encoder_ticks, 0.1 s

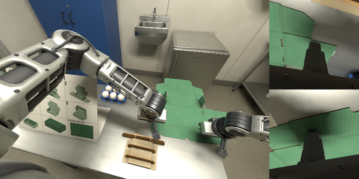R joints 85 53 -122 111 55 -51 69, 415 -237 17, 26 2 -97, -10 100 0, 0. L joints 90 12 -121 105 63 -64 110, 397 22 50, 28 2 -96, -10 100 -1, 0. Torso joints 473. Base. Head 16 45. Camera 118 22 529, 68 19 -71, 27 -96 0
3011,2650,655,3311,2671,1469,2830,0,3069,2186,674,3247,2765,1314,3297,0,473,0,0,2048,2227,2559

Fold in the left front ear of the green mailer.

2997,2642,654,3295,2665,1481,2831,0,3064,2195,671,3259,2767,1315,3297,0,473,0,0,2048,2227,2558
